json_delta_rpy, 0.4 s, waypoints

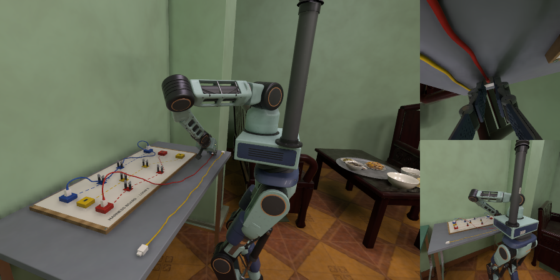R 315 -241 24, 3 -82 -58, 100 3 0, 17. Base. Camera -54 883 456, 31 -90 -29, -94 -34 4

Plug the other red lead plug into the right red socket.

{"arm": {"position": {"x": 3.2, "y": -4.9, "z": 66.3}, "rotation": {"roll": 12.9, "pitch": -13.5, "yaw": -13.6}, "grip": 0.00}}
